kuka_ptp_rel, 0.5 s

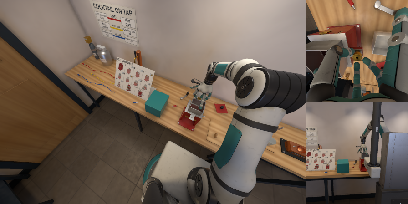R joints -15 34 91 0 63 72, 591 140 193, -15 -3 -99, 53 -85 -5, 33, tips 0 -24 146, 111 -36 131, 14 20 147, -15 20 147, -109 -36 132. Torso joints 706. Base. Camera 5 223 840, 48 28 -83, 50 -87 0

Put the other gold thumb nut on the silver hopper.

PTP_REL {A1 0.00, A2 -3.56, A3 -2.26, A4 -0.01, A5 5.85, A6 0.03}
GRIP(33.5)
SET_index({index_x 1.3, index_y -0.2, index_z -1.4})
